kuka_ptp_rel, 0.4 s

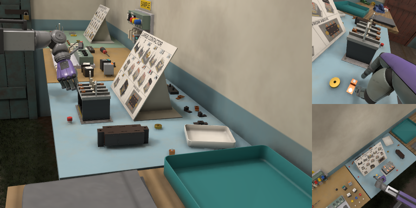R joints -44 86 100 -38 -86 127, 580 332 40, 32 17 -93, 29 -95 -7, 6, tips 15 29 122, 15 65 123, 6 36 86, -8 32 78, -19 32 70. Torso joints 618. Base. Camera 987 -987 479, -6 94 -34, 99 8 5

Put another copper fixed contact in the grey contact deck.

PTP_REL {A1 0.64, A2 -0.74, A3 10.1, A4 -0.04, A5 1.59, A6 -0.09}
GRIP(6.6)
